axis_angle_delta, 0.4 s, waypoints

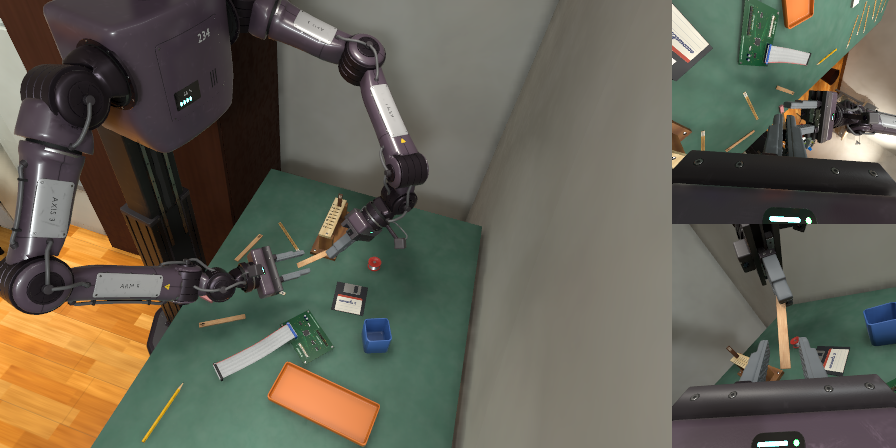R 395 -20 189, 55 82 -17, 71 -57 -41, 36. L 456 24 224, -46 -58 -67, -15 -69 70, 3. Base. Camera 730 -586 1077, -27 61 -75, 88 48 7

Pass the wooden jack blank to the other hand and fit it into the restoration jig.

right position: -1.5 -2.5 0.5; rotation: 0.89 -0.36 0.28 0.1; gripper: 3.6
left position: 1.5 1.4 1.5; gripper: 0.0
base: 0.0 0.0 0.0
